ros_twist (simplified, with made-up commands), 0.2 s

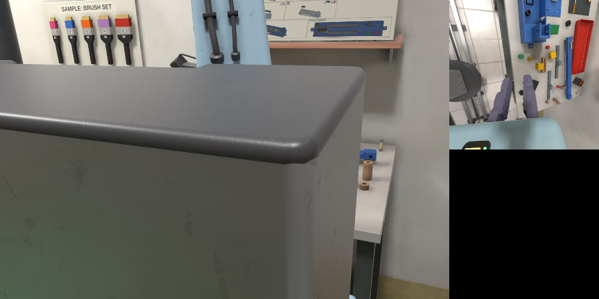R 419 214 238, 37 35 -86, 89 14 44, 21. Base. Camera -287 -148 454, 84 41 -35, 42 -90 -5

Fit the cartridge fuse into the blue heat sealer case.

twist: {linear: {x: 0.141, y: -0.079, z: -0.048}, angular: {x: 0.33, y: 0.02, z: -0.51}}
gripper: {position: 0.021}
cmd_vel: {linear: {x: 0.000, y: 0.000}, angular: {z: 0.00}}
